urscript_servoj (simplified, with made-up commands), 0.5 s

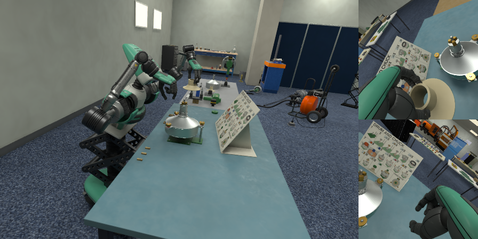R joints 134 83 -52 116 105 -98 30, 420 -303 317, 13 12 -98, 97 19 16, 11, tips 15 28 124, 15 66 125, 6 43 74, -10 40 66, -21 39 60. L joints 141 54 -66 103 111 -94 17, 465 145 320, 0 1 -100, -73 68 1, 48, tips 15 -12 125, 24 -75 125, 7 -75 126, -10 -43 56, -22 -42 51. Torso joints 81. Base. Camera 651 -1261 598, -17 91 -37, 97 21 8
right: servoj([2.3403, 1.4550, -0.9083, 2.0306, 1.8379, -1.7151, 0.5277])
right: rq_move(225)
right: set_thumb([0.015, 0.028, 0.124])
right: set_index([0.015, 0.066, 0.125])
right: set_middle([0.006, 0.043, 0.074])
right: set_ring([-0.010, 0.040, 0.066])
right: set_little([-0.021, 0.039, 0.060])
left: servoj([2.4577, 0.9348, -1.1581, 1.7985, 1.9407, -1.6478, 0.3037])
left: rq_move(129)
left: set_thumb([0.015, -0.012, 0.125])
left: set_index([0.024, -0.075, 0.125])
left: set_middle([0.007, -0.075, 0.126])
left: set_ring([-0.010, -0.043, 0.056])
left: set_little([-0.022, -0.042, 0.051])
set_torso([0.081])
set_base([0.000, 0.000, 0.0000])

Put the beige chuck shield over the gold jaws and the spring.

right: servoj([2.3416, 1.4539, -0.9076, 2.0285, 1.8382, -1.7170, 0.5277])
right: set_index([0.015, 0.065, 0.126])
right: set_ring([-0.010, 0.040, 0.065])
left: servoj([2.4773, 0.5934, -1.1794, 1.6522, 1.9303, -1.5575, 0.3246])
left: rq_move(168)
left: set_thumb([0.016, -0.035, 0.121])
left: set_index([0.023, -0.065, 0.123])
left: set_middle([0.006, -0.063, 0.122])
left: set_little([-0.021, -0.041, 0.052])
set_base([0.000, 0.000, 0.0001])
